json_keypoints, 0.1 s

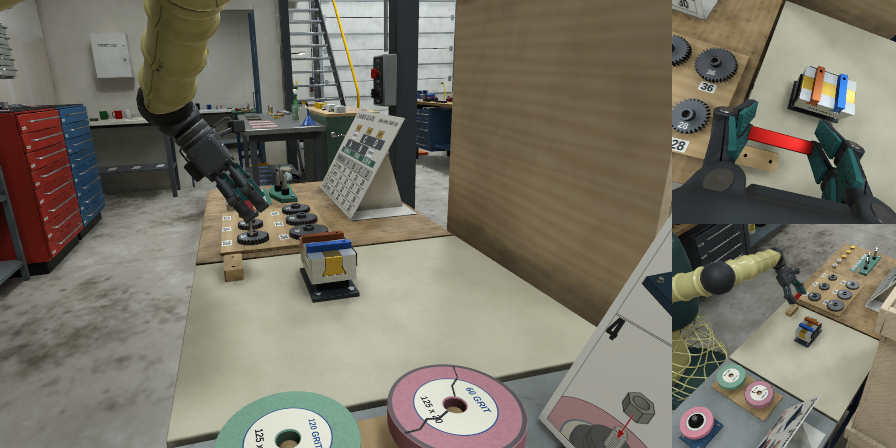R 729 88 146, 52 -21 -83, -37 -93 0, 75. Camera 394 -668 357, 54 78 -30, 81 -58 -3
{"arm": {"points": [666.5, 113.1, 245.4, 746.9, 132.2, 146.3, 711.6, 43.9, 146.2]}}

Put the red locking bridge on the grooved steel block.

{"arm": {"points": [704.2, 65.3, 259.1, 782.4, 78.3, 160.1, 751.6, 1.8, 160.0]}}
